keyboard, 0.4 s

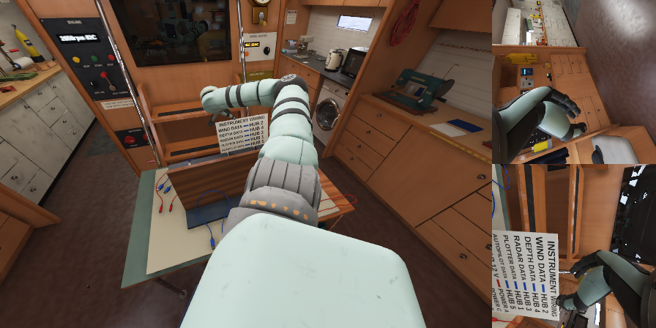R -73 388 722, 60 72 36, -51 0 86, 44, tips 13 11 104, 18 68 105, 4 67 105. L -475 601 -289, -42 74 -53, 79 0 -62, 17, tips 13 -26 104, 18 -55 105, 4 -56 105. Base. Head -72 45. Camera 1578, 0 70 71, 100 0 0

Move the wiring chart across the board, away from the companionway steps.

R> d49 f17 w59 e8 L> z6
